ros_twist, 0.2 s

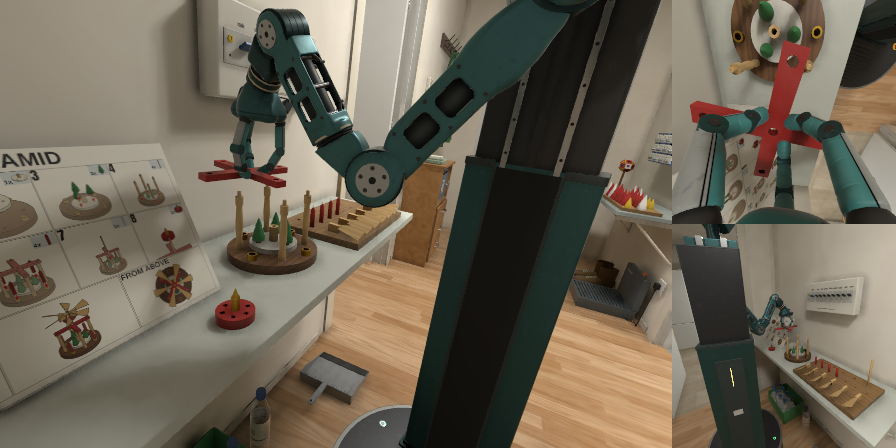R 233 -410 992, 1 -5 -100, 22 97 -5, 28, tips 0 -29 152, 8 5 151, -25 15 152. Base. Camera 623 119 1112, -74 -59 -32, -65 75 9

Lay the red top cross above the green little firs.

twist: {linear: {x: -0.225, y: -0.105, z: 0.007}, angular: {x: 0.09, y: -0.02, z: -0.85}}
gripper: {position: 0.013}
thumb: {thumb_x: 0.000, thumb_y: 0.000, thumb_z: 0.000}
index: {index_x: 0.000, index_y: 0.000, index_z: 0.000}
middle: {middle_x: 0.000, middle_y: 0.000, middle_z: 0.000}
cmd_vel: {linear: {x: 0.000, y: 0.000}, angular: {z: 0.00}}
